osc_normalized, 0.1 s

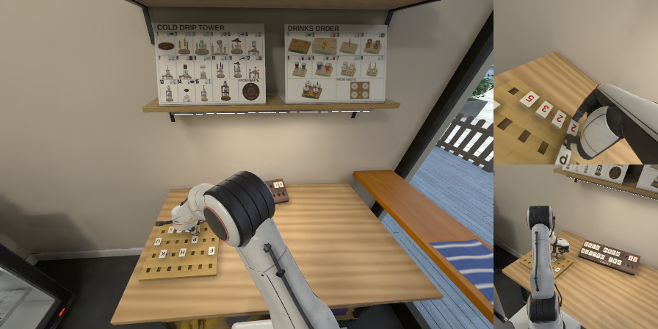R 587 372 40, 1 1 -100, 100 0 1, 17, tips 21 39 176, 22 94 178, 9 61 100, -14 57 89, -30 57 80. Base. Camera 29 152 805, 82 -6 -56, -7 -100 0

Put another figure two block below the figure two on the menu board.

[-0.001, 0.000, 0.033, 0.000, 0.000, 0.000, 0.97, 0.000, 0.000, 0.000, 0.001, -0.007, 0.003, 0.000, 0.000, 0.000, 0.000, 0.007, -0.007, -0.005, 0.004, -0.008, 0.000, 0.000, 0.000]
